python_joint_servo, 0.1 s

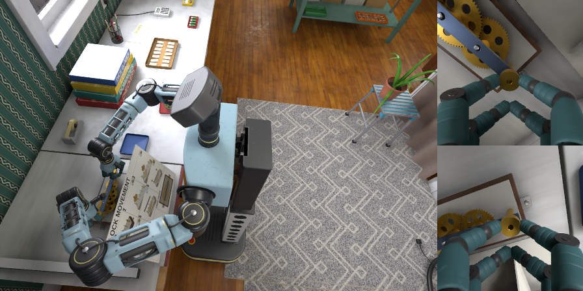R joints 78 18 -96 82 -101 79 -6, 507 -29 93, 0 0 -100, -30 -95 0, 18, tips 18 -17 131, 19 18 131, -19 7 127, -19 -5 127. L joints 95 36 -118 88 95 -64 4, 535 183 93, 0 0 -100, -69 72 0, 18, tips 19 16 131, 19 -18 131, -19 -6 127, -19 6 127. Torso joints 736. Base. Camera 59 430 1166, -1 -53 -85, -99 -9 7
right.servo_j([1.365, 0.306, -1.667, 1.437, -1.767, 1.380, -0.104])
right.gripper.move(0.018)
right.move_thumb(0.018, -0.017, 0.131)
right.move_index(0.019, 0.018, 0.131)
right.move_middle(-0.019, 0.007, 0.127)
right.move_ring(-0.019, -0.005, 0.127)
left.servo_j([1.664, 0.622, -2.064, 1.534, 1.655, -1.122, 0.072])
left.gripper.move(0.018)
left.move_thumb(0.019, 0.016, 0.131)
left.move_index(0.019, -0.018, 0.131)
left.move_middle(-0.019, -0.006, 0.127)
left.move_ring(-0.019, 0.006, 0.127)
torso.move(0.736)
base.move(0.000, 0.000, 0.000)

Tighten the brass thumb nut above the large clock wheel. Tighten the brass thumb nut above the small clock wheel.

right.servo_j([1.343, 0.264, -1.635, 1.376, -1.786, 1.399, 0.521])
right.gripper.move(0.004)
right.move_thumb(0.018, -0.004, 0.126)
right.move_index(0.019, -0.002, 0.123)
right.move_middle(-0.019, 0.000, 0.123)
right.move_ring(-0.019, 0.002, 0.123)
left.servo_j([1.645, 0.588, -2.040, 1.506, 1.640, -1.134, -0.556])
left.gripper.move(0.004)
left.move_thumb(0.019, 0.003, 0.125)
left.move_index(0.019, 0.001, 0.123)
left.move_middle(-0.019, 0.001, 0.123)
left.move_ring(-0.019, -0.001, 0.123)
torso.move(0.737)
